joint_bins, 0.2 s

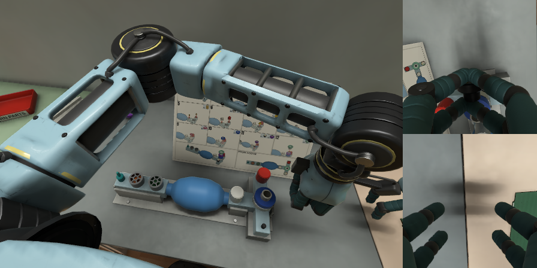R joints 95 69 -101 112 -90 84 -62, 439 -302 75, 0 0 -100, 24 -97 0, 54, tips 19 -35 131, 19 35 131, -19 34 131, -19 -35 131. L joints 98 3 -89 101 -88 88 -78, 352 -93 142, 10 -4 -99, -99 -6 -10, 0, tips 19 4 130, 19 -5 132, -19 -8 128, -19 2 126. Torso joints 613. Base. Camera 123 30 528, 58 27 -77, 42 -91 0

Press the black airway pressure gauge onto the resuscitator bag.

128 128 128 128 128 128 128 124 128 128 128 128 128 128 128 128 128 128 128 128 129 123 127 122 125 126 165 1 128 127 126 128 129 126 128 130 126 128 126 126 128 128 128 128
